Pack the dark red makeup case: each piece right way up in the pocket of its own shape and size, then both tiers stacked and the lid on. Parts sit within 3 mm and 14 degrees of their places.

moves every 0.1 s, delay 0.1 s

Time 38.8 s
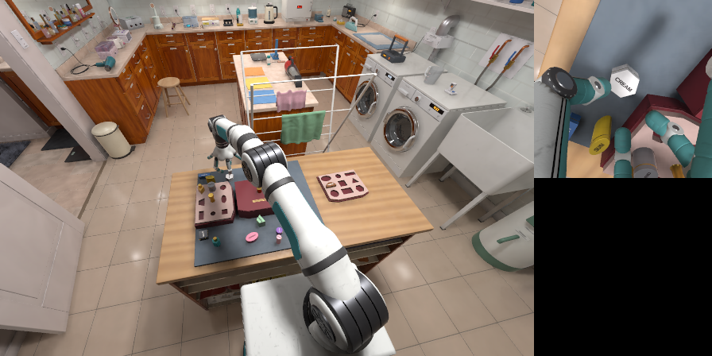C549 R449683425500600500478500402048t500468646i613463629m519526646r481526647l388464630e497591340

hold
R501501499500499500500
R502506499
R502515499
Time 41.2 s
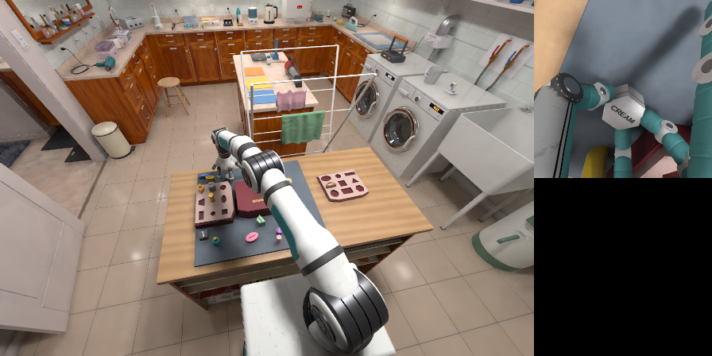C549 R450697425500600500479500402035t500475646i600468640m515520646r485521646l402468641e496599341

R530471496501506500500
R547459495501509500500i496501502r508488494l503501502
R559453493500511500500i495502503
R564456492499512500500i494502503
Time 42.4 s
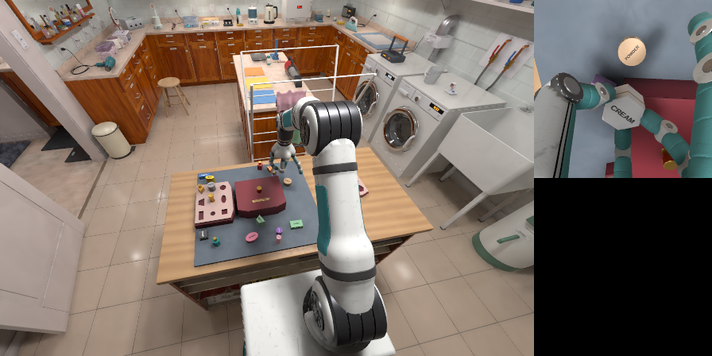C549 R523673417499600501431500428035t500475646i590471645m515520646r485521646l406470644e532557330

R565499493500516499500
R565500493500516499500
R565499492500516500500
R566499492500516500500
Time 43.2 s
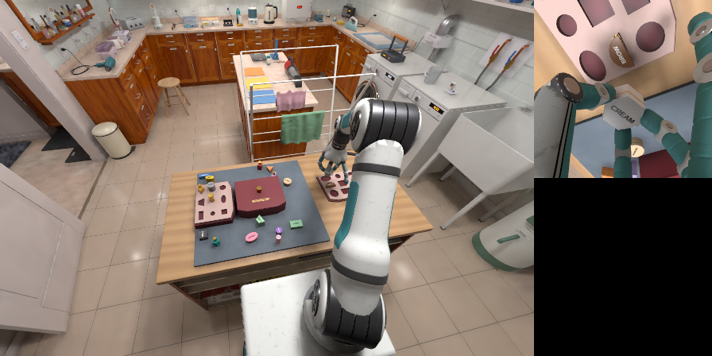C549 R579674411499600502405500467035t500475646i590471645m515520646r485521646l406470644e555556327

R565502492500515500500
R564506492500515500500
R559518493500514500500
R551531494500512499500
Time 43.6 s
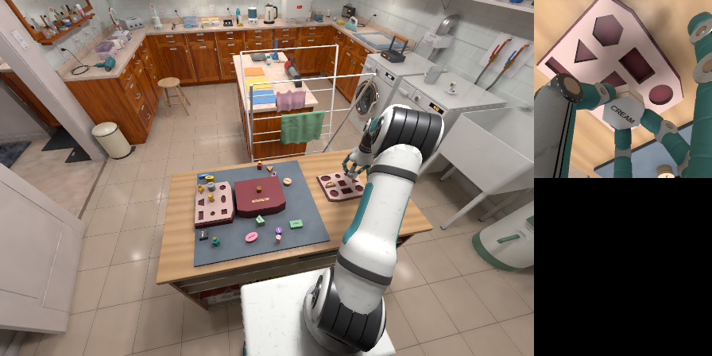C549 R606678409499600502401499489035t500475646i590471645m515520646r485521646l406470644e568563329

R535539496500508499500
R518539498501504499500
R505528498
R500515498
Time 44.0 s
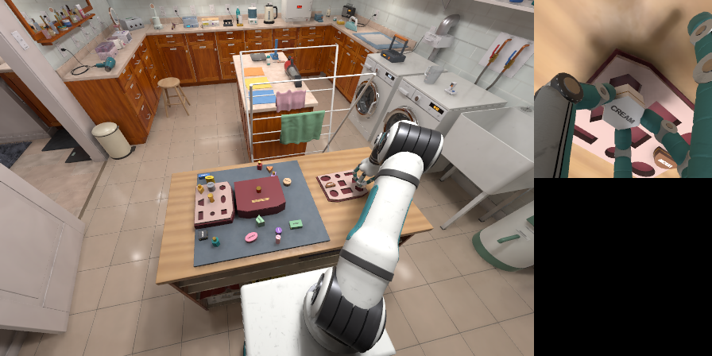C549 R616694407500600502400500497035t500475646i590471645m515520646r485521646l406470644e575573332

R499505499
hold
Rr507487493
hold
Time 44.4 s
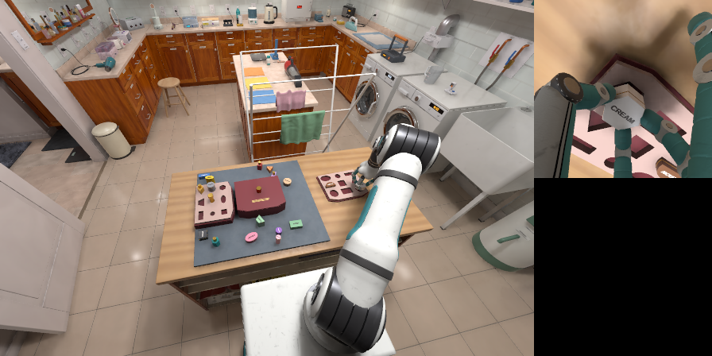C549 R616695408500600503400500497035t500475646i590471645m515520646r484521646l406470644e575574333

hold
hold
R498499499
R497498499
R498498499
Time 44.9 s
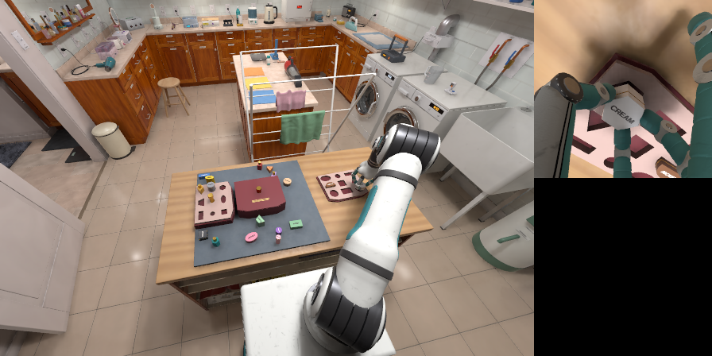C549 R616695408500600502400500497035t500475646i590471645m514520646r484521646l406470644e575574333

hold
hold
R499500498
R499501498501499501500
R500502498
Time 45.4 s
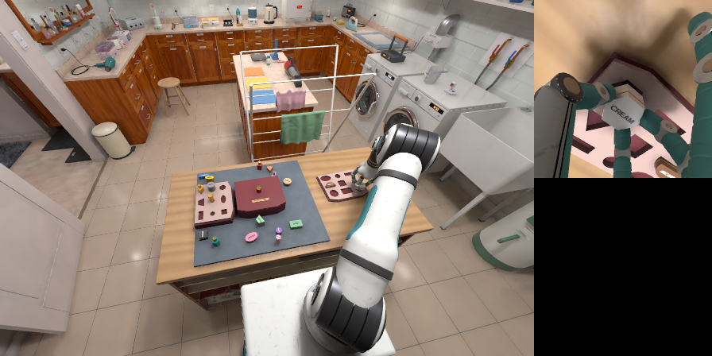C549 R616695407499600503400500496035t500475646i590471645m514520646r484521646l406470644e575574333

R500502499m494490495r508488493
R500502499501500500500
R499503499
R499503499
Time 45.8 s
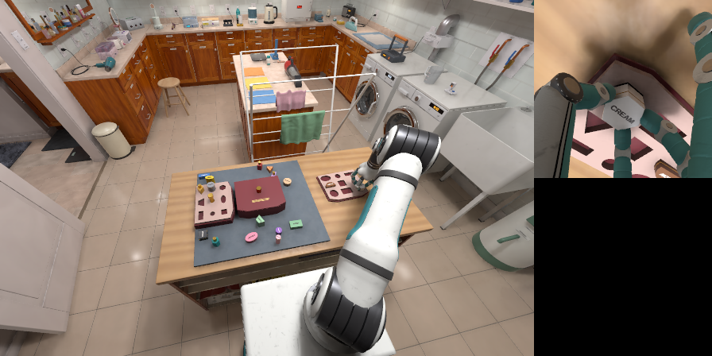C549 R616697407499600504400499496035t500475646i590471645m515520646r484521646l406470644e575574333

R499503499
R500503499
R500504499
hold
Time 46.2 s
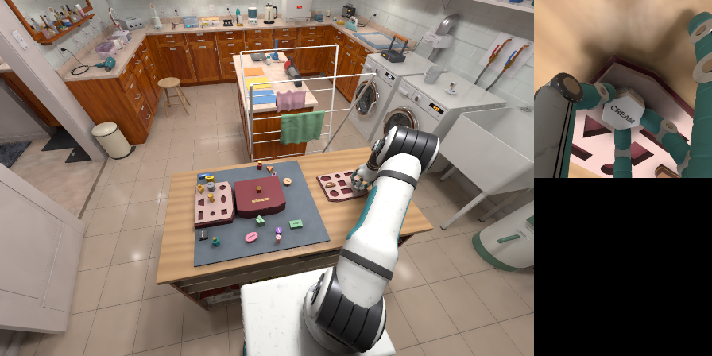C549 R616699407499600504400499496035t500475646i590471645m515520646r485521646l406470644e576576334

R499500499
hold
hold
Rt500511494m495493496r506491495
Rt500504499m498497499r502497499
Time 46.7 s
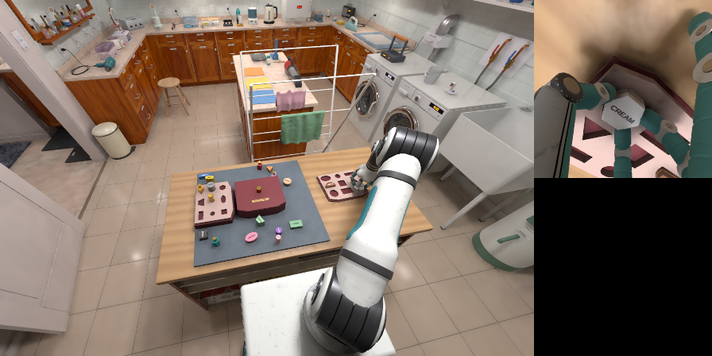C549 R616699407499600504400499496035t500475646i590471645m515520646r484521646l406470644e576576334

Rt500499500m500501500r499500500
hold
Rm501501500r500501500
Rt500500499r500501500
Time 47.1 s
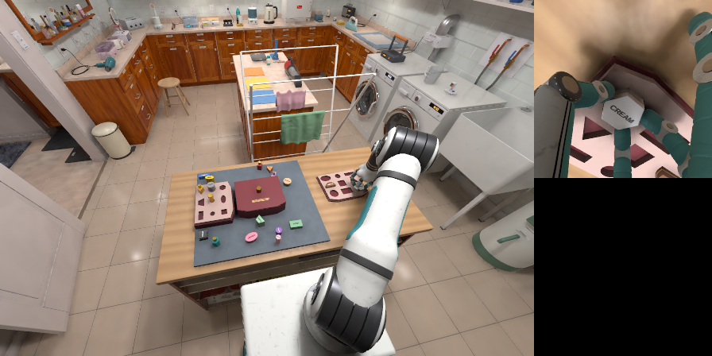C549 R616699407499600504400499496038t500473646i590471645m515521646r483522647l406470644e576576334

Rt500497500m502502500r499502500
Rt500494500i508497496m504505500r497504499l494498496
Ri513496492m505507500l490497493
Ri518494488m505507501r498502500l486495490
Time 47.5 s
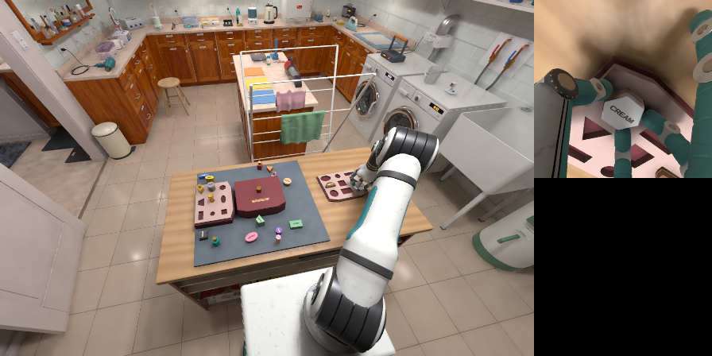C549 R616699407499600504400499496047t500468646i596469642m518525646r481525646l402468641e576576334

R500498499i513496491l489496492
R500494499i512496491m501502500l490497491
R498487498t500505499i504499497m497496499r503497499l496499496
R493474495500501500500t500510497i499500501m493491497r505493497l501500500
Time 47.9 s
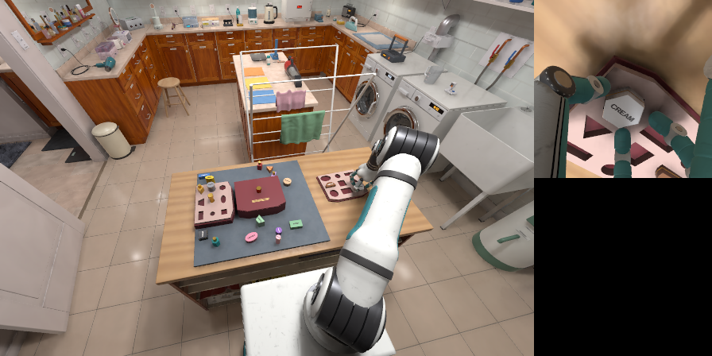C549 R616697407499600504400499496050t500468646i611464631m520528646r481526646l391465633e575574333

R485464491500502500500t500499500i502499498m500500501r501500500l496499496
R472466483500504500500t500499501m500500501r501499501
R458475476499506500500t500500502i503499497m499499502r501499502
R450486472499507500500t500502501l495498495
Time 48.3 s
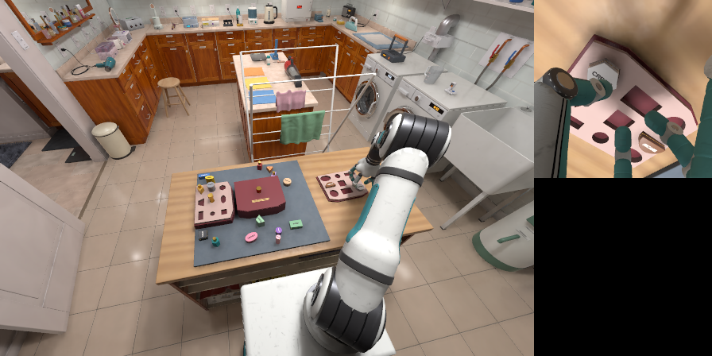C549 R602683400500600504400500503042t500471646i612463629m518524647r484523647l391465633e568560326

R447495470499506500500t500504501m497496500
R446499469499506501500t500504498i499501501m497496498r503496498l497499497
R446499469499506501500t500511496i496502504m494492496r506491496l499500499
R446499469499505501500t500501500i501500500m499499500r501499500l496499496
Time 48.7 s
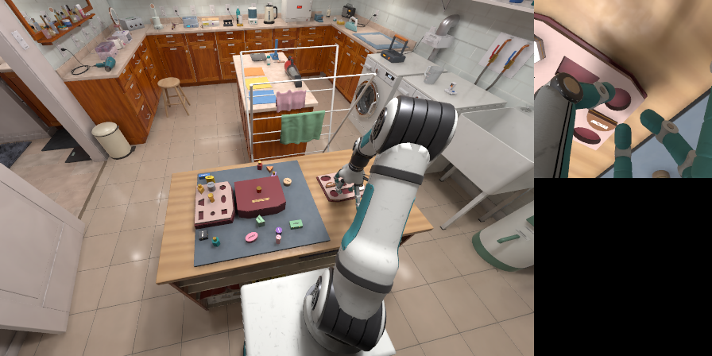C549 R581683388500600503401499511030t500477645i612464630m514519645r487518645l392465633e556548318

R446499469499504500500t500504499i498500502m498497499r502497499l497499498
R447499469499504500500t500495502i502499498m502503502r497504502l498499498
R447500469499503501500l496499496
R447500468t500496502l497499497
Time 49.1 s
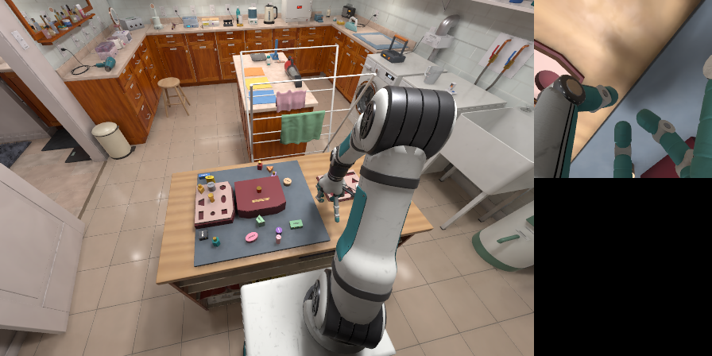C549 R558683375500600502401500517031t500476646i612463630m514519646r486519646l390464632e546541311

R447499469
R447499469499500500500
R447499469499499500500
R447499470499498501500
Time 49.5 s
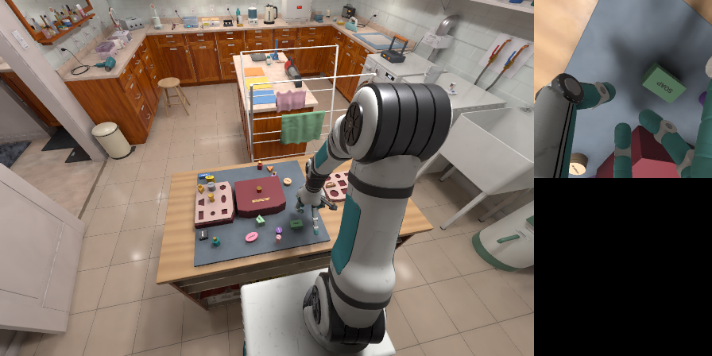C549 R532683360501600501401501517034t500474647i613463629m515520646r485520646l388464630e536537303

R448500470499497501500
R452500472499496501500
R459499476499496501500
R473499484499497501500
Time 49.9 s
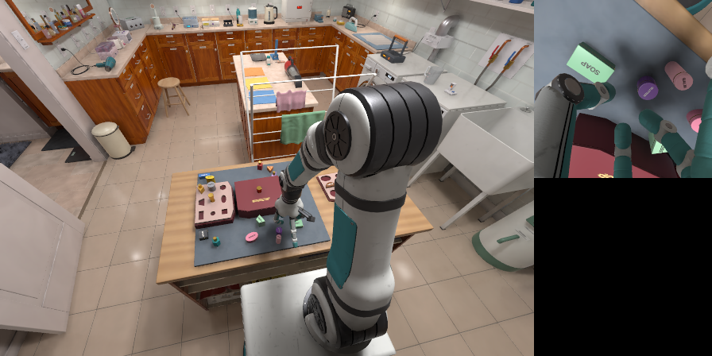C549 R514683351501600501401501512034t500474647i613463629m515520646r485520646l388464630e529535297

R486499492
R495499497
R500499499500499501500
hold
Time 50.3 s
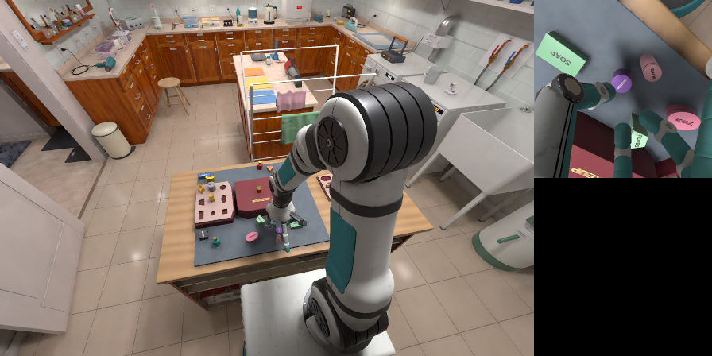C549 R510683348501600500401500510034t500474647i613463629m515520646r485520646l388464630e527534296

hold
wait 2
R502500500
hold
R502500500
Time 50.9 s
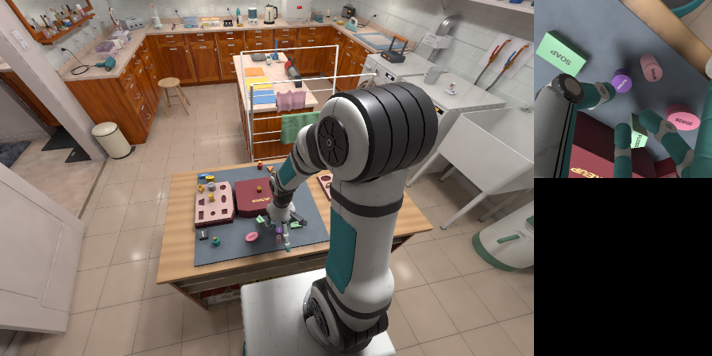C549 R511683348500600500401500510034t500474647i613463629m515520646r485520646l388464630e528534296

hold
hold
R501502499
R501506499
R501515499
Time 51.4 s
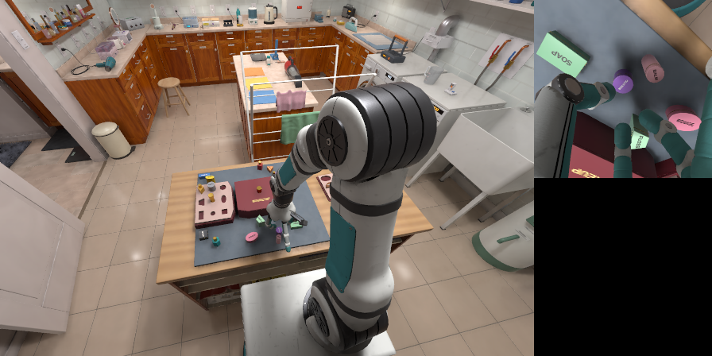C549 R511684349500600500401500510034t500474647i613463629m515520646r485520646l388464630e527535298

R501524500
R501528500
R502527499
R502519499
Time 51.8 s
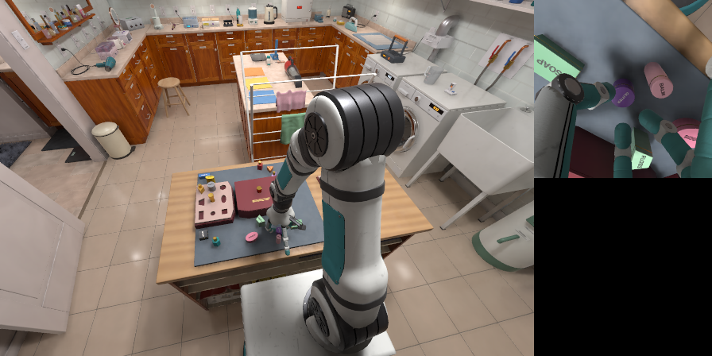C549 R511696348500600500401500510034t500474647i613463629m515520646r485520646l388464630e524540308

R501509499t500502500m499499500r501499500
R501502499t500505500m497496500r503496500
Rt500505500
Rt500505500m497496500r503496500
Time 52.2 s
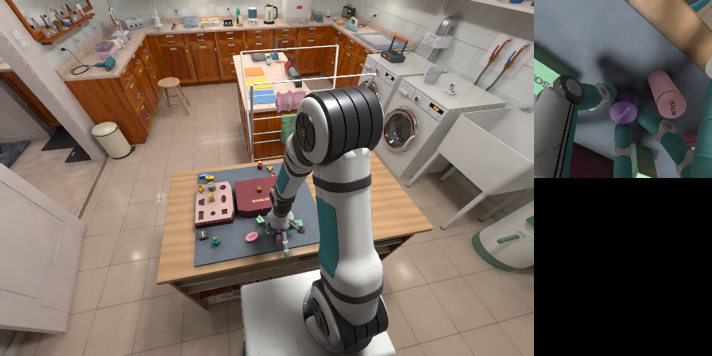C549 R511698349500600500401500510029t500478647i613463629m513518647r487518647l388464630e523542311

R501500499t500505500m497496500r503496500
Rt500503498m498497498r502498498
Rt500509495i498501502m495493496r505494496l504501503
Rt500515491i494502505m492489493r508490493l506502505
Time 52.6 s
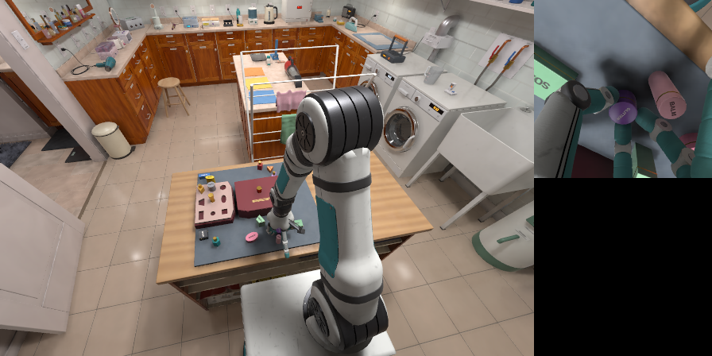C549 R511699349500600500401500510025t500480647i613463629m512516647r488516647l388464630e523542311

Rt500516491i493503507m492488492r508489493l506502505
Ri494502505m492488492r508488493l506502505
Ri494502505l506502505
Ri494502505l506502504
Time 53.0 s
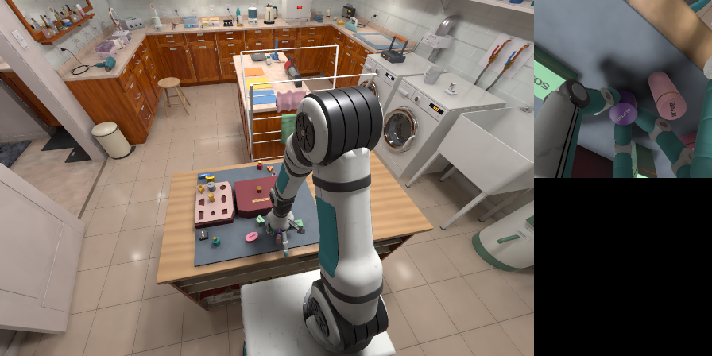C549 R511699348500600500401500510022t500481646i605466636m511516646r488515646l396466636e523542311

Ri494502504l506502504
R502498500l506502504
R504493502500501500500r509489493l507502504
R509487507500502500500i496501503l507502504
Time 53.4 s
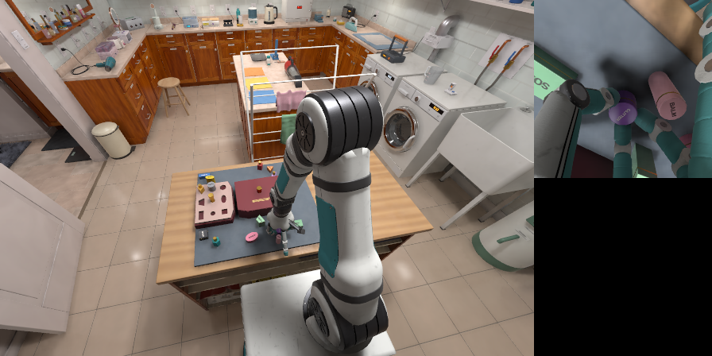C549 R511698349500600500401500510022t500481646i599468640m511516646r488515646l402468641e524541310

R520476518500504500500i494502503l506502503
R531468529500507500500i496501502l505502503
R540472537500508500500i500500499r508489493
R544484541500508500500i498501501
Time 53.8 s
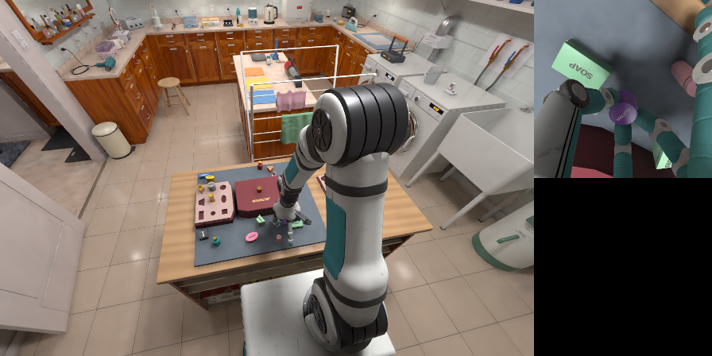C549 R521688358500600500402500518022t500481646i594470643m511516646r489515646l409471645e532538306

R545494543500507500500i496501502
R546498543501506499500
R546499543501504499500
R545499543501503499500i498501501
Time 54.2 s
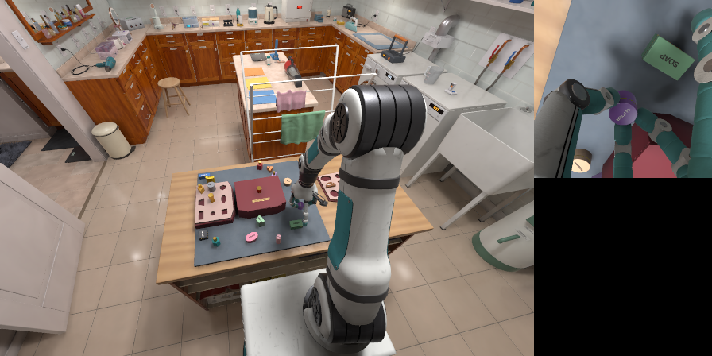C549 R540685377500600500404500527022t500481646i591470644m511516646r489515646l411471645e540543315

R545500543501503499500
R545500543
R545500543501501500500
R545499542
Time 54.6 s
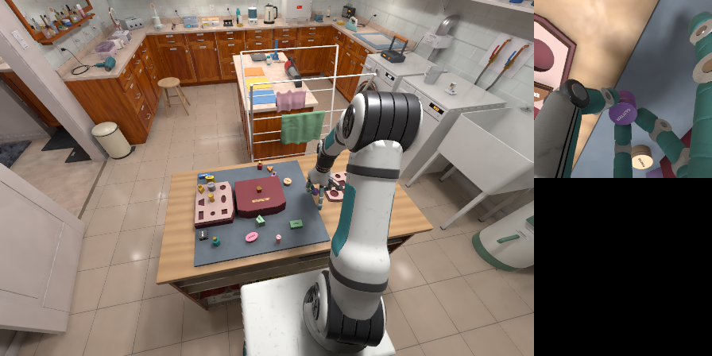C549 R559685396500600501405500531022t500481646i590471645m511516646r489515646l411471645e548552325

R545499542
R545499543501500499500
R544499542501499499500
R542500540
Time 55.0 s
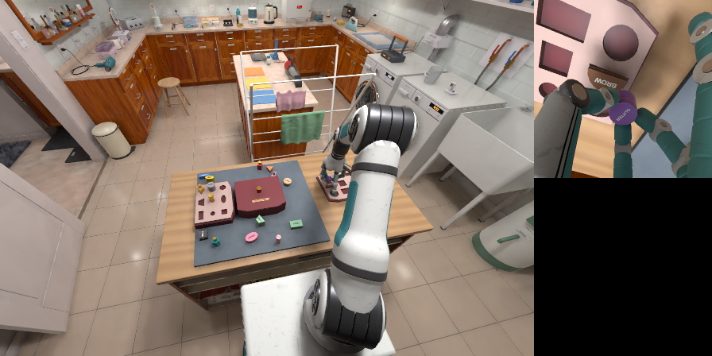C549 R579685414500600501405500531022t500481646i590471645m511516646r489515646l411471645e557565335

R536501534501499499500
R527505525501499499500
R515514514
R505522505
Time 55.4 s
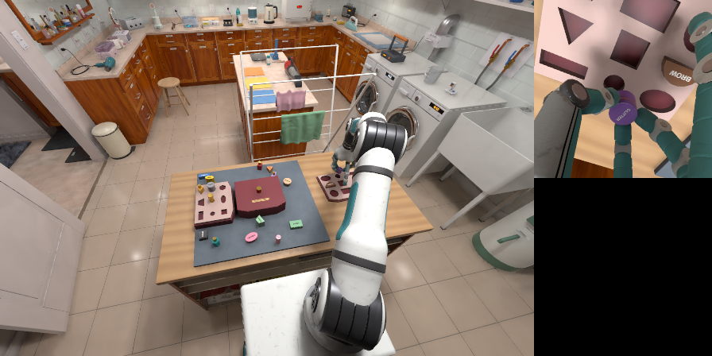C549 R593687427500600501404500529022t500481646i590471645m511516646r489515646l411471645e563579341

R500520501
R499513500
R499506498
R500501498
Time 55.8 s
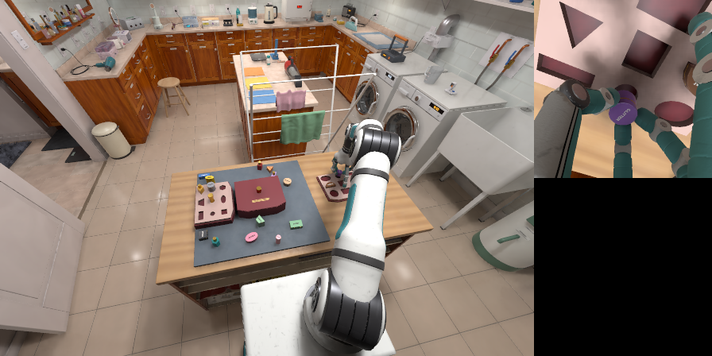C549 R593695428501600501404500529022t500481646i590471645m511516646r489515646l411471645e564583343

hold
hold
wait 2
R499498499
R498498499
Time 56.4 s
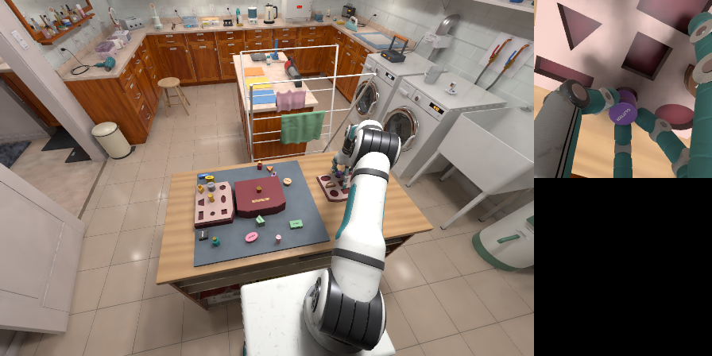C549 R594695428501600502404500529022t500481646i590471645m511516646r489515646l411471645e564583343

hold
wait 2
R500500498
R500501498501500499500
R499502498
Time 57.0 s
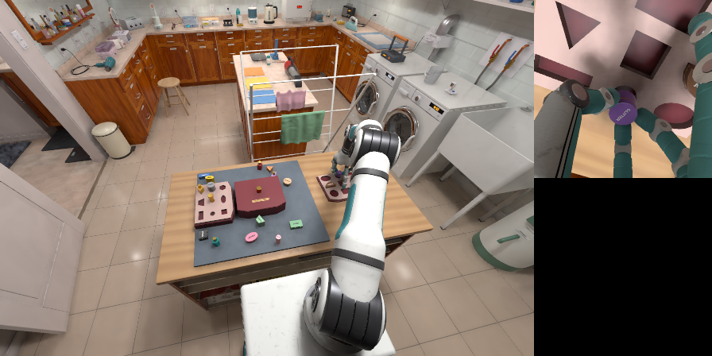C549 R593696428501600502404501529022t500481646i590471645m511516646r489515646l411471645e564582343

R499502499
R500503499
R500503499
R500503499
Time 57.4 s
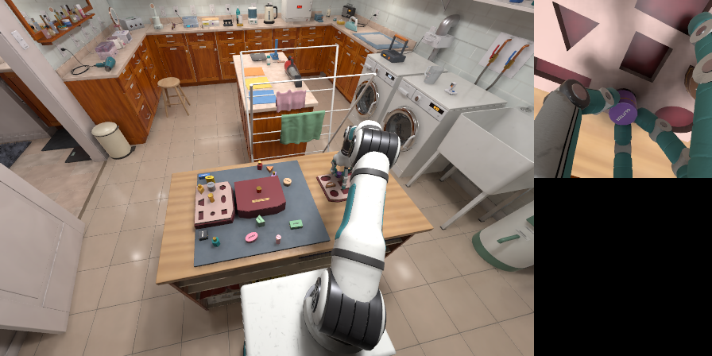C549 R593697428502600502404501529022t500481646i590471645m511516646r489515646l411471645e564583343

R500503499
R500503499
R500503499
R499502499
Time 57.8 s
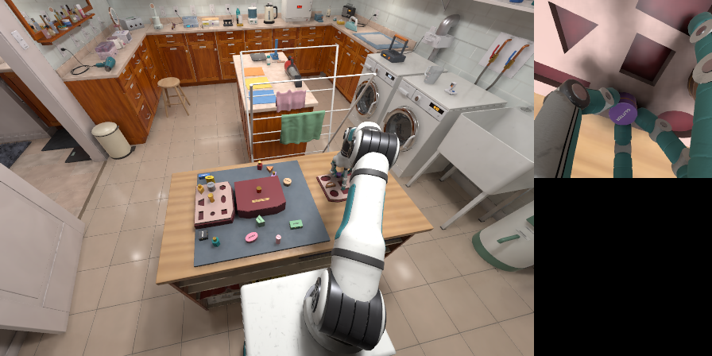C549 R593699428502600502404501529022t500481646i590471645m511516646r489515646l411471645e564584343

hold
hold
hold
Rt500508497m496494497r505495497
R500499499t500499500m500499500r500499500
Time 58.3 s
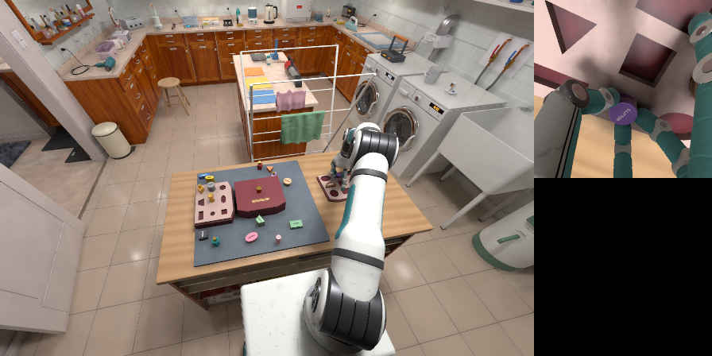C549 R593699428502600502404501529022t500481646i590471645m511516646r489515646l411471645e564584343

Rm500501500r500501500
Rt500500499m500501500r499501500
Rt500500499m501501499
Rm501501500r499501500
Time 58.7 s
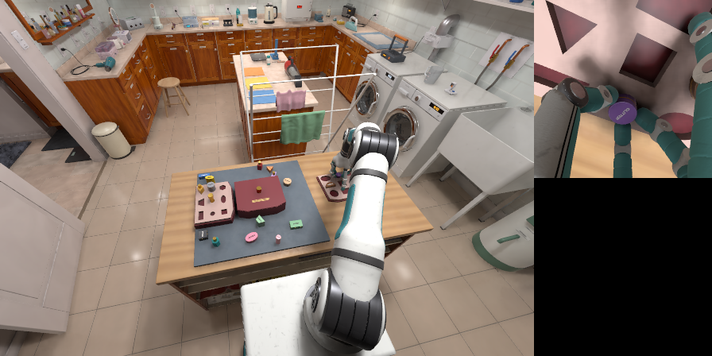C549 R593699428502600502404501529026t500479646i590471645m512517646r487517646l411471645e564584344

Rt500496500i501499499m503505500r497504500l498499499
Rt500494500i512496493m504506500r497505500l488496493
Ri515495491m505506500l484495490
Rt500498500i515495490m504505501l484495489
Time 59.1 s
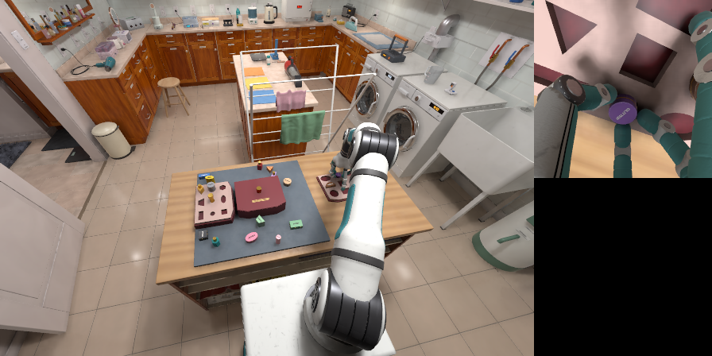C549 R593699428502600502404501529035t500474646i596469642m515521646r485520646l404469642e564584344

R500496499i512496491m501501501l488496491
R500491499i509497493l492497493
R498480499t500503500i506498494m499498500r502497500l494498495
R495466500t500504500m497495500r503496500
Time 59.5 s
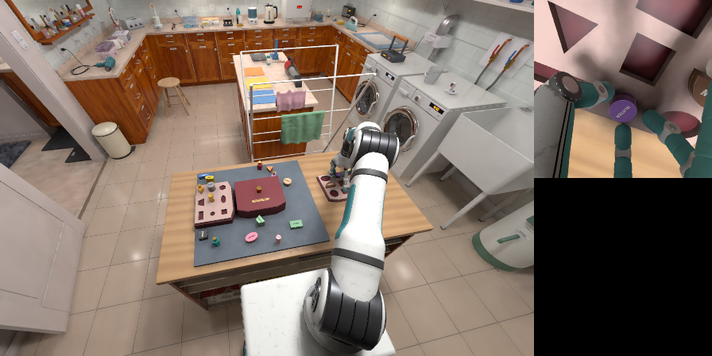C549 R593696428502600502404501529038t500474646i612464630m517523647r485521646l389464631e563582342

R484456501500498500500t500504500m497496500
R468454503500495500500t500504500m497496500r503496500
R452458507500494500500t500504500m497496500r503496500
R443466508499493500500t500504500m497496500r502497500
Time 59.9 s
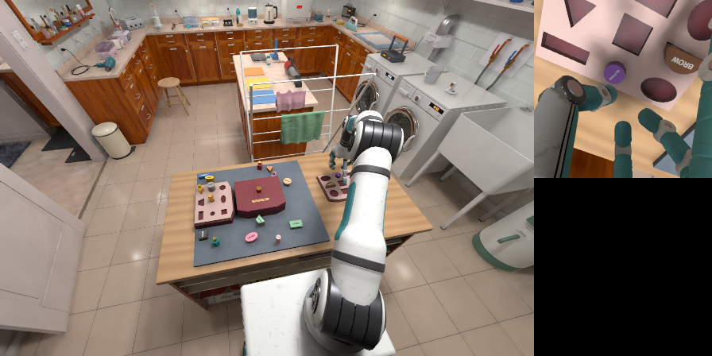C549 R580677430502600503403501524027t500479646i609465633m513518647r488516647l387463629e556571339

R439478508499492500500t500502499m498498499r501498499
R438490509499491500500t500507497i502499498m495494497r504494497l503501502
R438497509499491501500t500501499i504499496m499499499r501499499l501500500
R438499509499492501500t500505498i503499498m497495498r503496498l501500501
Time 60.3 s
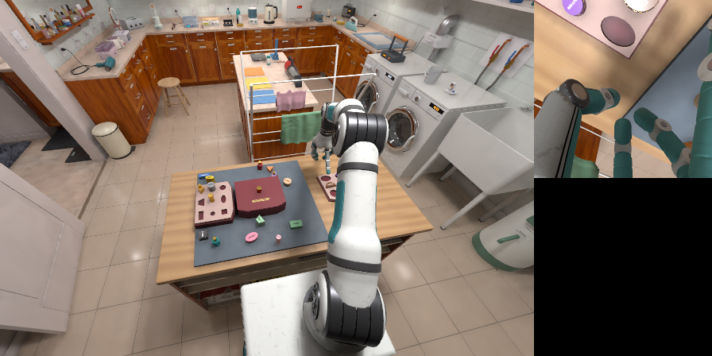C549 R557672434502600502401502513017t500484645i608465633m510514645r491513645l389464631e544569340

R438499509500492501500t500509496i499500500m495493496r505493496l505501504
R438499508500492501500t500511493i496501503m494491494r506491494l506502505
R439499509500492501500t500494504i504499496m503504503r497504503l498500498
R439499509500492501500t500490506
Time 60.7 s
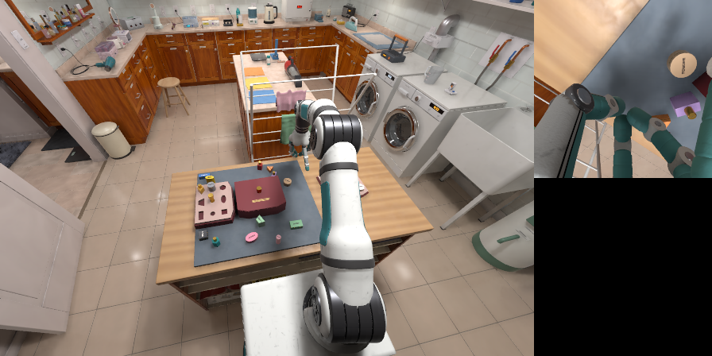C549 R527671439501600501400501499003t500491641i607465634m507508642r493507642l393465634e533573342

R439499509500493500500
R439499508499493500500
R442499508499493501500
R448500507500494501500
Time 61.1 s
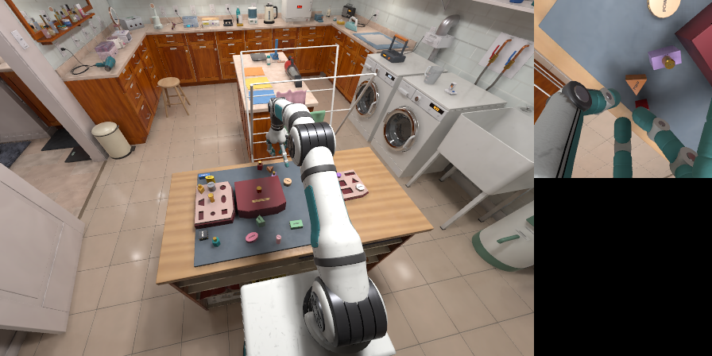C549 R504671443501600500401501490020t500482647i613464629m511514647r490514647l388464629e521584346

R460499505500496501500r500501500
R476499503500497501500
R491499501
R499499499
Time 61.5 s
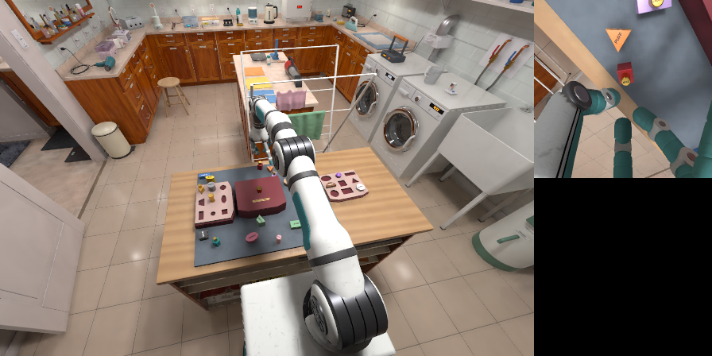C549 R489671445501600500401500484020t500482647i613464629m511515647r490515647l387464629e515593348

hold
hold
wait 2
R502499499
R503499499
